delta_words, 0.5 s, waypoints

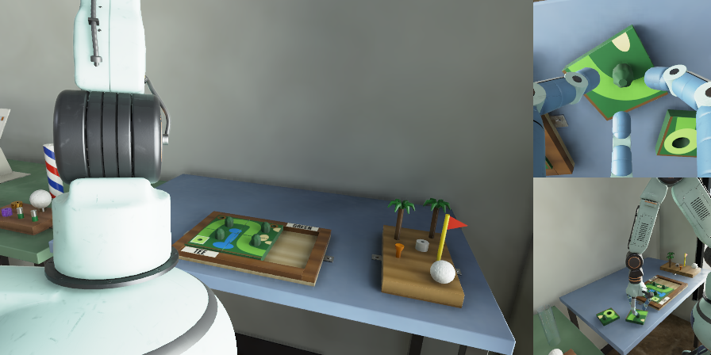R -305 345 790, 0 100 0, -58 0 82, 44, tips 0 -30 147, 26 15 147, -26 15 146. Base. Camera 410, 1 29 96, 100 -4 0

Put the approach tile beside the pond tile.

R left 1 down 27 tipaway 0 close 19t500510500i490494500m508496500 B500500500
